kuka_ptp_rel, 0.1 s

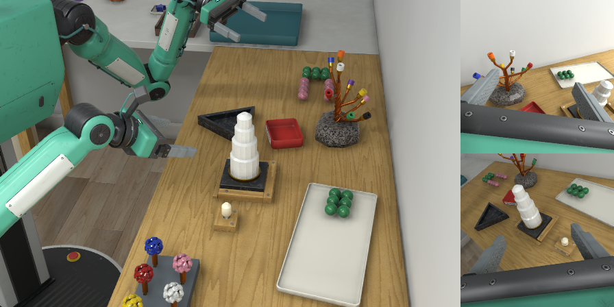R joints 68 27 -61 111 -106 53 11, 566 86 253, 25 83 -49, 93 -35 -11, 97. L joints 0 40 51 136 -119 80 -4, 456 522 317, 96 0 -27, -3 -99 -12, 110. Torso joints 629. Camera 1240 -658 924, -48 66 -58, 82 58 -1

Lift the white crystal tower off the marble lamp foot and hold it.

R: PTP_REL {A1 0.83, A2 -3.37, A3 -1.61, A4 -1.56, A5 -3.83, A6 1.68, A7 3.52}
